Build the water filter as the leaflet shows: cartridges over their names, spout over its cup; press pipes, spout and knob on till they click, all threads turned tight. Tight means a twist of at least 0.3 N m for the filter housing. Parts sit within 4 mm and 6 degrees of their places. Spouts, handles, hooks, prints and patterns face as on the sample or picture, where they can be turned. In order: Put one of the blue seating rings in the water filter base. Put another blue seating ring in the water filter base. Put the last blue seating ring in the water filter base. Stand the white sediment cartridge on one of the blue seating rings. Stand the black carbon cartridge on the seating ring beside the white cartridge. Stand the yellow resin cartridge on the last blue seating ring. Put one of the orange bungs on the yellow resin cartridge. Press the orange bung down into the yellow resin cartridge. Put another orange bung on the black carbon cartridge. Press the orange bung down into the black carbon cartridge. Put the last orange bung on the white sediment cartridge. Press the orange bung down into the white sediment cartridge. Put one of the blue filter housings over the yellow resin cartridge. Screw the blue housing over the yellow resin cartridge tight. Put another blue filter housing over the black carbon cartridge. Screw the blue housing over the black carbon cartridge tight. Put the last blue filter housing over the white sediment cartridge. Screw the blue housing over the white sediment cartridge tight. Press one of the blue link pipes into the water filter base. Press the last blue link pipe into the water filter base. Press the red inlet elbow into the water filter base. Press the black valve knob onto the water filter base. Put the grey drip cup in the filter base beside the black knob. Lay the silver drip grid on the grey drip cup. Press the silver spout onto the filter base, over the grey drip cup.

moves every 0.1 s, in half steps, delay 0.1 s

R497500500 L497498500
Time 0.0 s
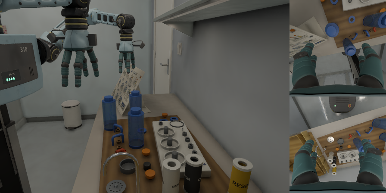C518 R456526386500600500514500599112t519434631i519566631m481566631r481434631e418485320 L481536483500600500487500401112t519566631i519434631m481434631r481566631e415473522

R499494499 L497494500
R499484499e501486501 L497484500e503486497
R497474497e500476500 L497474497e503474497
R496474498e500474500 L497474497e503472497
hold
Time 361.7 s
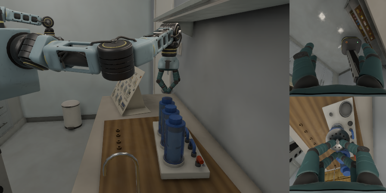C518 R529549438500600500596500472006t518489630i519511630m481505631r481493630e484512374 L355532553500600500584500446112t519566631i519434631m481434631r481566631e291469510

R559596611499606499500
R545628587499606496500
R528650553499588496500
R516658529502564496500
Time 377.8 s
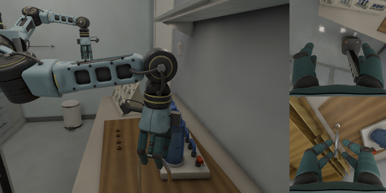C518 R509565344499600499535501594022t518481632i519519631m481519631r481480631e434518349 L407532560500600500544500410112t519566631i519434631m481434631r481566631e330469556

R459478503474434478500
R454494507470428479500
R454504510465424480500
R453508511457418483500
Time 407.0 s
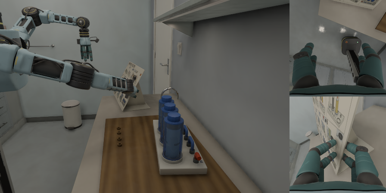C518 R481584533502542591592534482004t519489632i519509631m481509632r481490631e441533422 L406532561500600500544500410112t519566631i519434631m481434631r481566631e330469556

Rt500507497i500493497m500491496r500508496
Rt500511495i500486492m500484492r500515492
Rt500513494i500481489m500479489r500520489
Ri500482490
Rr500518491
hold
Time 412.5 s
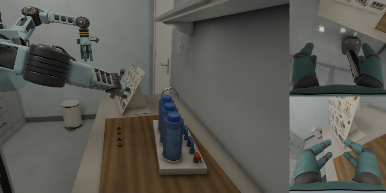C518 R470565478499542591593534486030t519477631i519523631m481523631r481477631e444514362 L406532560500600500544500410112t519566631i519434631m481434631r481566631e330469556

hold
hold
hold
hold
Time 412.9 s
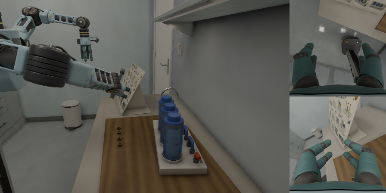C518 R469565478498542591593534486030t519477631i519523631m481523631r481477631e443514362 L407532560500600500544500410112t519566631i519434631m481434631r481566631e330469556

hold
hold
hold
hold
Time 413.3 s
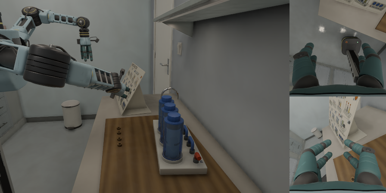C518 R469565478498542591593534486030t519477631i519523631m481523631r481477631e443514362 L407532560500600500544500410112t519566631i519434631m481434631r481566631e330469556

done
